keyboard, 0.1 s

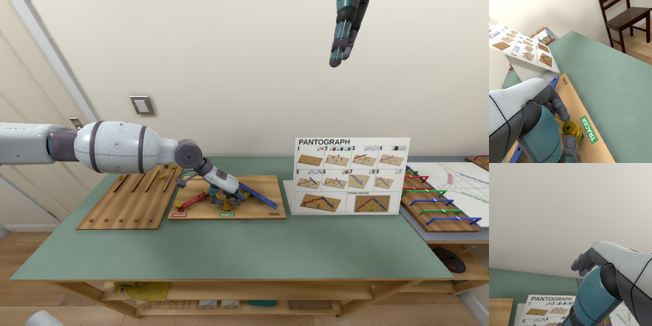R 208 41 433, 0 100 0, 45 0 89, 119, tips 21 -14 152, 30 130 154, 6 130 155. L -67 527 392, -2 100 -2, -100 -1 3, 15, tips 24 -34 133, 26 -83 135, 8 -55 93. Base. Camera 569, 0 63 77, 100 0 0

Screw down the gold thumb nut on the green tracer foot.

-
